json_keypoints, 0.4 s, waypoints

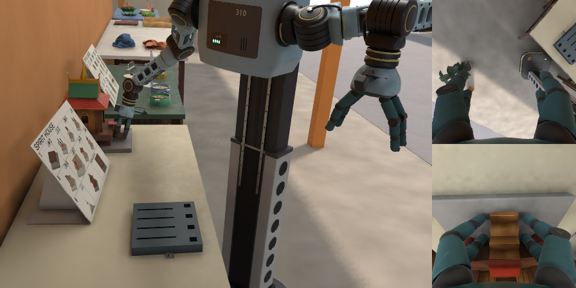R 48 -646 787, 24 -11 -96, 61 79 6, 60, tips 19 -38 131, 19 38 131, -19 38 131, -19 -38 131. L 303 505 1216, 0 0 -100, 0 -100 0, 112, tips 19 66 131, 19 -66 131, -19 -66 131, -19 66 131. Base. Camera 1070 760 1500, -70 -58 -40, -66 75 6
{"right": {"points": [18.8, -632.5, 902.5, 23.0, -677.4, 784.3, 72.1, -614.3, 789.2], "thumb": [18.7, -38.4, 131.4], "index": [18.6, 38.0, 130.8], "middle": [-18.6, 37.7, 130.9], "ring": [-18.6, -38.2, 130.6]}, "left": {"points": [302.7, 504.8, 1336.5, 302.6, 438.8, 1216.5, 302.6, 570.5, 1216.4], "thumb": [18.6, 66.1, 131.0], "index": [18.6, -66.2, 131.0], "middle": [-18.6, -66.2, 131.0], "ring": [-18.6, 66.2, 131.0]}, "base": [0.0, 0.0, 0.000]}

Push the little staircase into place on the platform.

{"right": {"points": [18.9, -632.7, 900.6, 25.9, -673.3, 782.6, 69.1, -618.3, 787.1], "thumb": [18.7, -33.4, 130.3], "index": [18.6, 33.0, 130.8], "middle": [-18.6, 32.7, 130.9], "ring": [-18.6, -33.2, 130.6]}, "left": {"points": [302.2, 505.0, 1336.4, 302.1, 439.0, 1216.5, 302.1, 570.7, 1216.3]}, "base": [0.0, 0.0, 0.001]}
